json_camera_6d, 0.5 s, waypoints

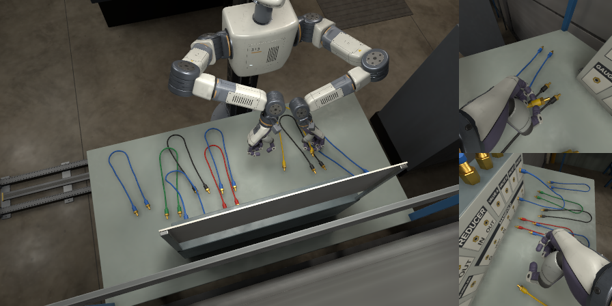R 135 3 1262, 38 67 64, -92 32 22, 15, tips 17 26 107, 17 68 108, 7 44 74, -10 41 65, -21 39 59. L 353 -7 1418, -15 83 54, -97 -1 -25, 3, tips 17 -34 106, 18 -58 108, 7 -45 63, -10 -42 56, -22 -42 51. Base. Camera 1350, 2 -39 -92
{"right": {"position": [0.135, 0.003, 1.262], "rotation": [0.062, 0.674, -0.736, -0.922, 0.321, 0.216], "gripper": 0.015, "thumb": [0.017, 0.026, 0.107], "index": [0.017, 0.068, 0.108], "middle": [0.007, 0.044, 0.074], "ring": [-0.010, 0.041, 0.065], "little": [-0.021, 0.039, 0.059]}, "left": {"position": [0.353, -0.007, 1.418], "rotation": [0.207, 0.562, -0.801, -0.967, -0.007, -0.254], "gripper": 0.003, "thumb": [0.017, -0.034, 0.106], "index": [0.018, -0.058, 0.108], "middle": [0.007, -0.045, 0.063], "ring": [-0.010, -0.042, 0.056], "little": [-0.022, -0.042, 0.051]}, "base": [0.000, 0.000, 0.000]}

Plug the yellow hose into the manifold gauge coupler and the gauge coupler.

{"right": {"position": [0.226, 0.008, 1.349], "rotation": [-0.048, 0.657, -0.752, -0.997, 0.021, 0.081], "gripper": 0.015, "thumb": [0.017, 0.025, 0.106], "index": [0.017, 0.068, 0.108], "middle": [0.007, 0.044, 0.075], "ring": [-0.010, 0.041, 0.065], "little": [-0.021, 0.039, 0.059]}, "left": {"position": [0.420, -0.053, 1.404], "rotation": [0.423, 0.450, -0.786, -0.850, -0.103, -0.516], "gripper": 0.000, "thumb": [0.018, -0.044, 0.101], "index": [0.021, -0.046, 0.102], "middle": [0.007, -0.044, 0.062], "ring": [-0.011, -0.044, 0.055], "little": [-0.021, -0.041, 0.050]}, "base": [0.000, 0.000, 0.000]}
